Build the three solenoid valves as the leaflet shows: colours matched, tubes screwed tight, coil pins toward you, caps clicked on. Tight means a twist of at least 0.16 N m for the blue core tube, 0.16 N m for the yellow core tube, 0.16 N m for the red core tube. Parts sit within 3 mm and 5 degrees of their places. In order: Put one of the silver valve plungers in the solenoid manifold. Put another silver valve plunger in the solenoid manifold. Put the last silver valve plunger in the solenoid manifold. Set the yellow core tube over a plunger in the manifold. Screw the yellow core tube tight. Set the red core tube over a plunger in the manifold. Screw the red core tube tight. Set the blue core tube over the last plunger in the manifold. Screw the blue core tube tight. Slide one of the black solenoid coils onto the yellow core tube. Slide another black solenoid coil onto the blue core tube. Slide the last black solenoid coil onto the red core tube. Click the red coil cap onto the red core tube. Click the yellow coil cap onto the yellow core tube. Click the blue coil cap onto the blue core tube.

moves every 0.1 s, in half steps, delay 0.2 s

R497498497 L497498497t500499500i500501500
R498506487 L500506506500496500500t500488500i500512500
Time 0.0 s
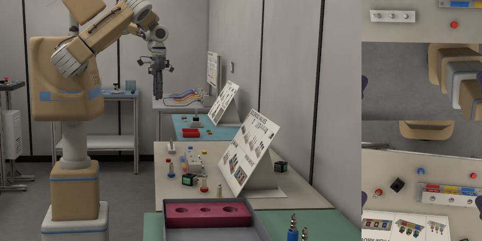C511 R475562691500600500487500599126t500426646i500574647e456480640 L467575777500600500513500401126t500575646i500426647e425490807

R497520473 L506520518500492500500
R496536456 L513538530500484500500t500489500i500511500
R494548439 L520554544501474498500t500493500i500511500
R493560425 L524568555501464498500t500494500i500511500
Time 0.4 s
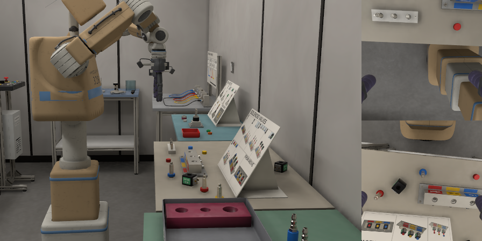C511 R475566687500600500487500599126t500426646i500574647e459482635 L469580781500600500519500402107t500562646i500438647e426493809

R494568418 L527576563501456498500t500495500i500511500
R494574413 L529584570501452498500t500494500i500511500e518566516
R492578408 L531588574501448498500t500493500i500511500e521576513
R492578406 L531588574501452498500t500492500i500511500e518576510
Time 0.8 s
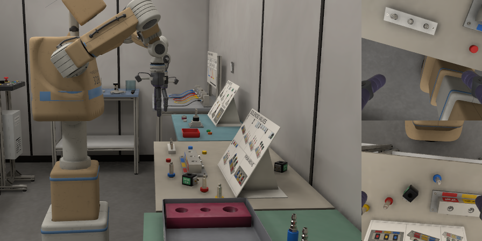C511 R475581671500600500487500599126t500426646i500574647e466489621 L475596794499600500547500412087t500555646i500451647e429504812

R492576408 L530582569503460497500t500492500i500511500e521572500
R492574411e508544436 L526576562503470497500t500492500i500512500e524570494
R493570414e504542440 L520568550500480497500t500492500i500512500
R493552414500500497500 L514558533500490497500t500493500i500505500
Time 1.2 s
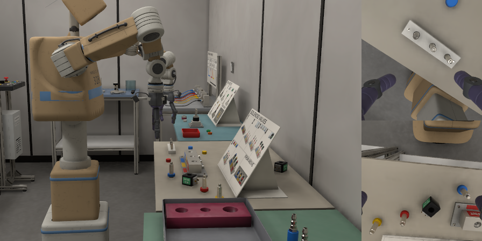C511 R474597652499600500487500599126t500426646i500574647e470499606 L481614809499600500571501429064t500545646i500464647e433519813

R492530411 L507546517503496497500t500489500i500506500
R493514414 L503526503t500488500
R494510418e470530421 L498508499t500495499i500502499
R495510432e473536434 Lt500491498i500516496
